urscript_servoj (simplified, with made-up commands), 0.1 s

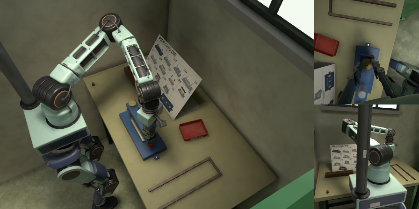R joints -28 72 -92 125 74 82 149, 341 -221 158, 0 0 -100, -92 -40 0, 34. Torso joints 414. Base. Camera 88 -711 1099, 30 52 -80, 88 -48 2
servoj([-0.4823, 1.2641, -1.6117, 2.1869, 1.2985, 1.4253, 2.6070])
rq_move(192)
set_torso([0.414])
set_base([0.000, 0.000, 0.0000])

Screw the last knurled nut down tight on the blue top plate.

servoj([-0.4824, 1.2682, -1.6107, 2.1867, 1.3015, 1.4262, 2.6467])
rq_move(255)
